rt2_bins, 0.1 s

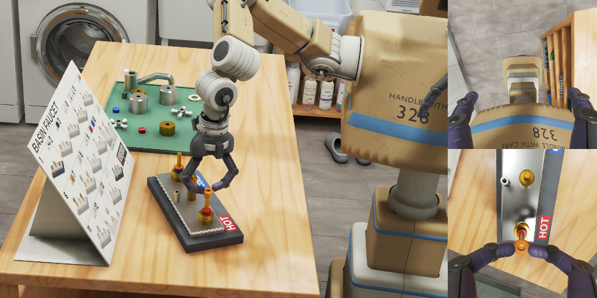R 354 -490 974, 0 0 -100, -53 85 0, 16, tips 0 -18 130, 0 15 131. L 284 -8 1186, 0 0 -100, 0 -100 0, 126, tips 0 75 146, 0 -74 147. Base. Camera 1666 -344 1810, -87 -8 -48, -13 99 8

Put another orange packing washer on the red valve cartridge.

0 128 128 126 128 128 128 252 128 128 128 128 128 128 128 128 128 128 128 128 0 128 128 128 128 128 128 128 128 128
